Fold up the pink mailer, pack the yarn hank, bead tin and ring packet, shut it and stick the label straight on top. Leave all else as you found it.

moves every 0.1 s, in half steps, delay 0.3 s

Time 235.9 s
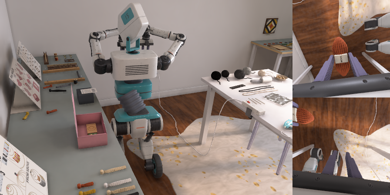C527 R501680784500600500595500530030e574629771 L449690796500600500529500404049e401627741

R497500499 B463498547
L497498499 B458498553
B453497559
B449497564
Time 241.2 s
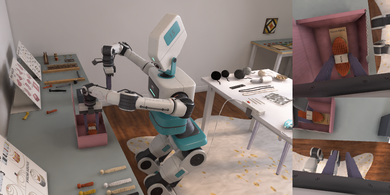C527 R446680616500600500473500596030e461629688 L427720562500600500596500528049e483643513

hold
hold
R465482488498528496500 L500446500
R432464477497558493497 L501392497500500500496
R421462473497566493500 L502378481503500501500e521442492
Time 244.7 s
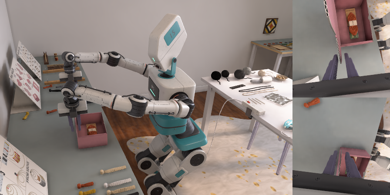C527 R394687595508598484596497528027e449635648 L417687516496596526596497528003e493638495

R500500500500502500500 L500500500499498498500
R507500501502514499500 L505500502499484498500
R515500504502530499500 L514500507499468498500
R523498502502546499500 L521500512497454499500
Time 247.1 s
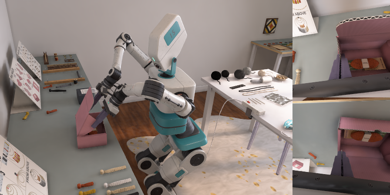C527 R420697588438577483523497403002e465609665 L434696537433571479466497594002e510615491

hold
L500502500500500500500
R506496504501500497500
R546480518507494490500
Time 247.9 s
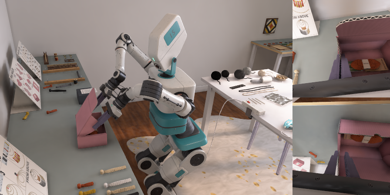C527 R427695590440578483526499403022e469607671 L435697537430568478466497594002e509616492

R454466561509484487508
R456458534511464495500
R465448505512444503505
R471446494514436507500
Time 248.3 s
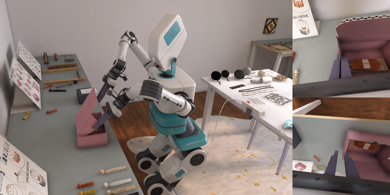C527 R427687604453587484532500405030e473611688 L435697537430568478466497594002e509615492

R473446489515434508506
R472448482514434507500
R472452473515434504507e480500472
R470458459519434502500
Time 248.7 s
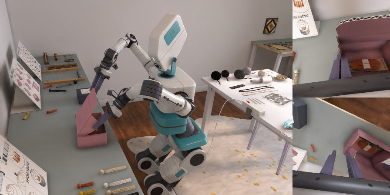C527 R420676605460588475568509427041e472617693 L435697537430568478466497594002e509615492

R468460446521436501507
R474466435521438501500
R482470429518442500500
R499478419515452499500
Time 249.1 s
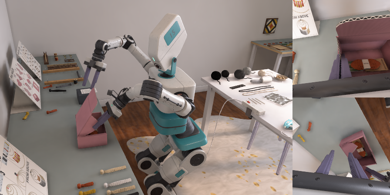C527 R413665598474591469594517471055e465616681 L435697537430568477466497594002e509616492

R519488409512460501500
R538496403508470503500e501490407
R548502405505478502503e508488419
R533504438
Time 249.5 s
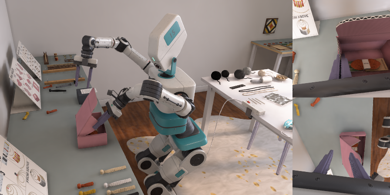C527 R411659581487596474598517514055e459615657 L435697537430568477466497594002e509615492

R510502480
R498500501498500501500
hold
hold
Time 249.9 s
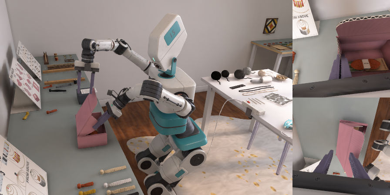C527 R419660565490597476595517528055e460614645 L435697537430568478467497594002e509615492

hold
hold
R513508505
R526516508
R531520510499500503500
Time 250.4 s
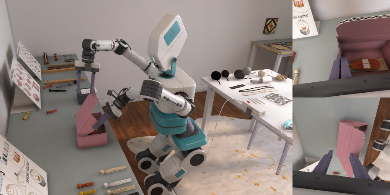C527 R419659565489596475594517528058e460614646 L435697537430568478466497594002e509615492

R534524511499500507500
R531532510498500510500
R527540510496500511500
R519548507496500511500
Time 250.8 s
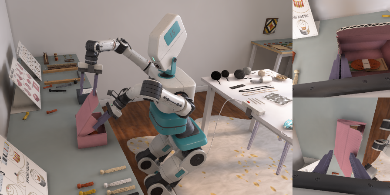C527 R424663566487596474594520527057e461612653 L435697537429567478467496594002e509616492

R511546504498498510500
R505520502
R504494503 L499498498500498496520
R501490502502500499500
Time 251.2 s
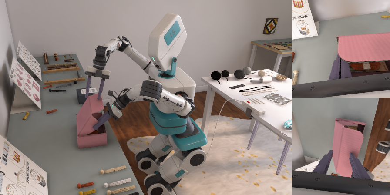C527 R429671568478593471592530526057e461612661 L435698537429567478467496594002e509616492

R501498502
hold
L508498503501500497500
L550484512500506487500
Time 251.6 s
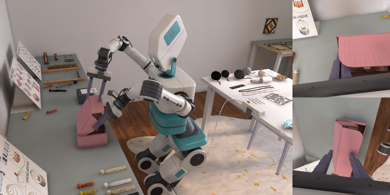C527 R430670568477593471591531527058e462612661 L435697537430568478467496594017e509616492

L589468516500512476500e560468481
L576466488502508475500e573480462
L541472452505504478503e573506444
L510478427504508480500e571528434
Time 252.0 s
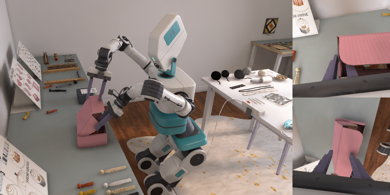C527 R430670568477593471591531527058e462612661 L442695538434573480469498595022e516612489

L490482418499518485504e562540440
L470494437491536491500
L455504461485554496500
L451510472481562498500
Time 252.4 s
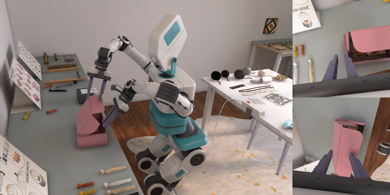C527 R430670568477593471591531527058e462612661 L449688525446583487479501598026e531617476

L451508475479564499504
L450506479480564500500e495524489
L452508483481564502500e489520494
L450506488481564502500
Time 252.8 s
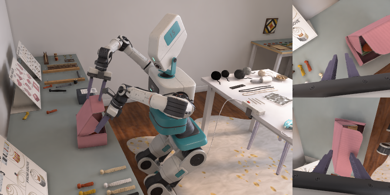C527 R430670568477593472591530527058e462612661 L439689518445584501523514596030e533626469

L448506493481564502505
L448506498479562503500
L449504500479562503500
L449504500479564503500
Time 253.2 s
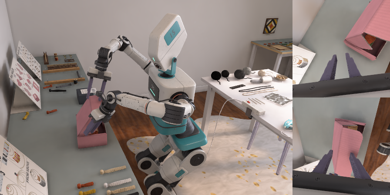C527 R430670568477593472591530527058e462612661 L429691515448584515561524575035e528631469

L449506500479564503505e440514528
L450506501479562503500e437512536
L452506505480562505508e437514540
R497502499 L457512516479562508500
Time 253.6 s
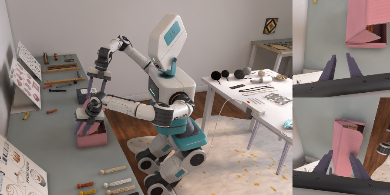C527 R430670568477593472591530527058e462612661 L418692515457587525588534534040e516635474

L463514529480562509514
L470518545481562511500
L474524557483562515514
L477526564483562517500
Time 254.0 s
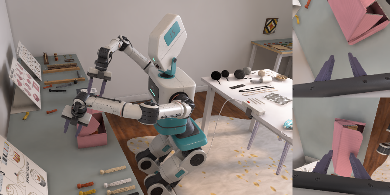C527 R430670568477593472591530527058e462612660 L407694519469590531589539478062e501639484

L478526566483562515512e464514546
L479532567483560515500e464512550
L481542568483558517500e468520544
L487564570485554516500e477532535
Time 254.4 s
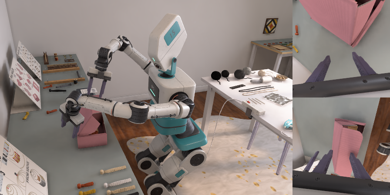C527 R430670568477593472591530527058e462612660 L402700533475591533563541434088e492644494

L490574569488548517500e477532531
L496550544492528511500e490520516
L500516513497508504500
hold
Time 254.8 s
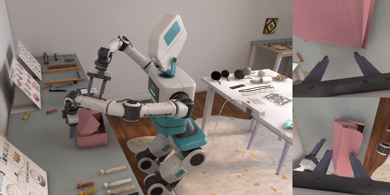C527 R430670568477593472591530527058e462612660 L399711547477592532529538412088e486650503

hold
hold
hold
hold
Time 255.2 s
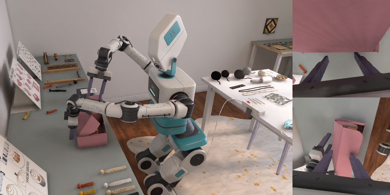C527 R430670568477593472591530527058e462612660 L399715550477592532521537409088e485650503

L501502497
hold
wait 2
L510502507500502500500
R497504499 L519504513
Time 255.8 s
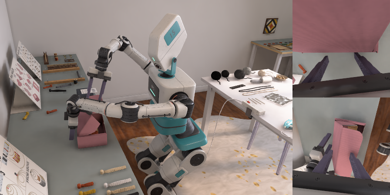C527 R430670568477593472591530527058e462612660 L399715550477592532521537409088e485651503

R496518502500502500500 L513502509500502500500
R496536502500504500500
R489542501e496506500
R483542497
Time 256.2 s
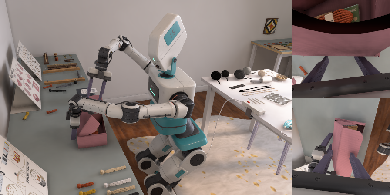C527 R430671568477593472591530527058e462612661 L402716552477592532520537409088e486650501

R480540494
R480546494500500504500
R501568502498500514500
R524584509493500523500
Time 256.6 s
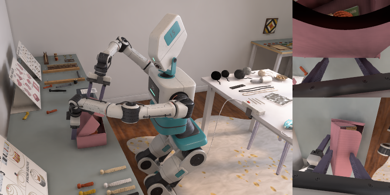C527 R428680568477593472592530526058e460615660 L402715551477592532520537409088e486650501

R527568510493500523500
R520544506495500518497
R510524502497500508508
hold
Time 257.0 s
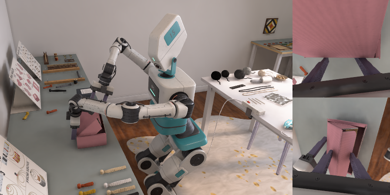C527 R431695569463587468586545524059e460615662 L402715552477592532520537409088e486650501

hold
hold
hold
R500514500499500503500e502496495
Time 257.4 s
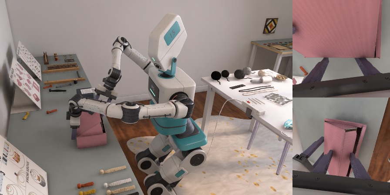C527 R432697569461586468585547524058e461614662 L402715552477592533520537409088e486650501

R502524499500498504510
R507526501504498489508
R512518503507500472500
R512516503510500464500
R513520505514500458500
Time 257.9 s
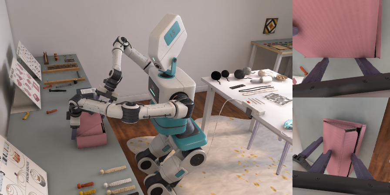C527 R433700569461586468584548525069e460615661 L402715552477592532520537409088e486650501

R510518502513500456500
R510518502513500456500
R507518501510498464500
R504516500506498475500
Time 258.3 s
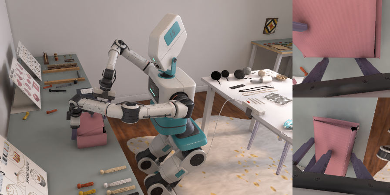C527 R435702570485596474594522527066e455622659 L402716552478592532520537409088e486650501

R504512498504500485500
R502510499502500495500
R502506499
R502504499
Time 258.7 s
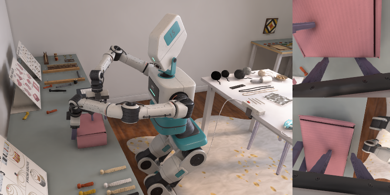C527 R436706570509598481596497528066e451629655 L402716552478592532520537409088e486650501

hold
hold
hold
R495468527499500503500e511478528 L493456470
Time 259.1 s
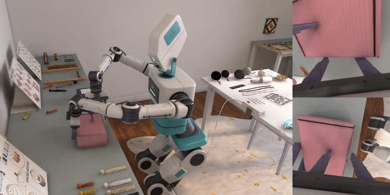C527 R436707570508598481596497528066e451629655 L402716552478592532520537409088e486650501

R488440559498500510496 L492412440500496500500
R482452593498500519500 L513402430501490497500
R478486618498500525494 L538424431499480494500
R474500629498500528500e548502630 L566446438498462490500e559450437
R475502631499500527500e558514628 L593464448497448484500e572446433
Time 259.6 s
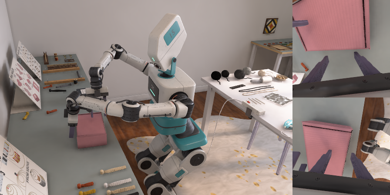C527 R435699579502598480596503528066e455624668 L401703543477592532522537410088e489644498

R476500633500500529496e566534626 L605474451498440481500e575454438
R474502634500500529494e574554624 L609478453497436479500e576460449
R474502634500500529500e584574617 L611478454497436479500e573464459
R476500633500500529497e592602607 L611478454499436478500e572468466
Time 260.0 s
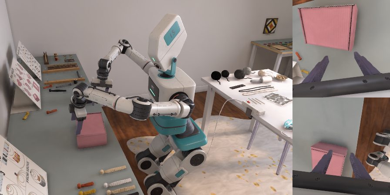C527 R430698608481596478593524527056e469628698 L417692530476594523552533421088e505634483

R476500633500500529500 L611480454499434478500e570474471
R473500634500502529500 L611478454497434479500e568480475
R474500634500502529500 L613478454496436478500e567484477
R474498634500500529495 L614478455498436477500e566490480
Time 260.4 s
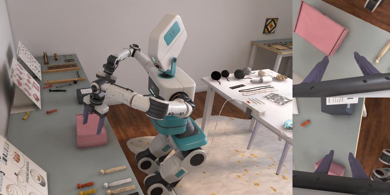C527 R424698641458587475584548527051e490651722 L445686518482598509591520463088e522627474

R475498635500500529500 L615478457497436479500e567496482
R478498627499502527500 L606478461497440479500
R485500582501502515500 L566486476498462486500
R495502531503502505500
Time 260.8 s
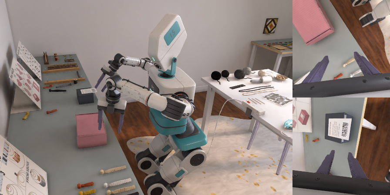C527 R420698666442577474572564526046e515681726 L467682509492600502600508505088e538625469

L501502497
hold
hold
hold
